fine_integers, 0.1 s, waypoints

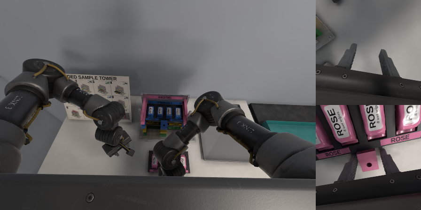R 194 -55 16, -1 0 -100, -1 -100 0, 50. L 299 180 113, 0 0 -100, -69 73 0, 51. Base. Head 1 56. Camera 121 1 772, 56 1 -83, 2 -100 0
19437,-5499,1612,31398,-80,-100,5015,29888,17976,11305,-11600,29185,53,5060,0,0,0,168,9758

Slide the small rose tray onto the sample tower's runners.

19445,-5497,1626,31418,-173,73,2015,29892,17994,11297,-11600,29186,51,5060,-16,-4,-8,101,9723
